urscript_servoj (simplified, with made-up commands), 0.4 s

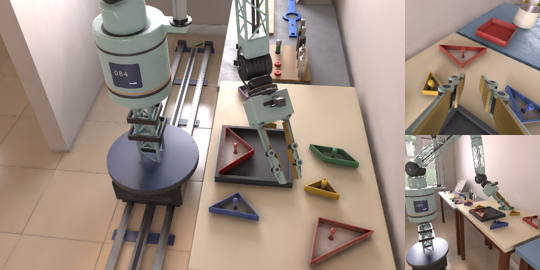R joints -55 51 122 30 -43 -4, 615 649 106, 66 37 -65, 48 -88 -1, 36. Torso joints 187. Camera 1414 556 1015, -71 -14 -69, -16 99 -4
servoj([-0.9680, 0.8934, 2.1257, 0.5169, -0.7543, -0.0655])
rq_move(202)
set_torso([0.187])

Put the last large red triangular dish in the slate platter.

servoj([-1.0515, 0.9583, 1.8568, 1.1324, -0.6983, -0.3928])
